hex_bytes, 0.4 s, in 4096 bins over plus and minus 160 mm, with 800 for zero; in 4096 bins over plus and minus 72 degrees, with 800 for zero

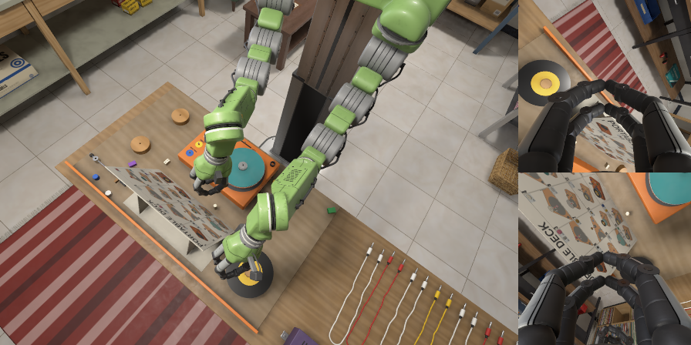R -77 743 302, -20 97 -14, 94 23 26, 0, tips 19 -8 146, 18 5 146, -18 7 146, -18 -6 146. L -15 765 83, -38 85 -36, -88 -45 -14, 0, tips 18 7 146, 18 -6 146, -18 -6 146, -18 7 146. Base. Camera 1114, 9 90 43, 100 -10 0

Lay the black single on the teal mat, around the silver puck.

8057FF7FD800800800FFF8008008008008008008008008008008008007FB8027FB800800800FEE800800800800800800800800800800800800813C5B7FD
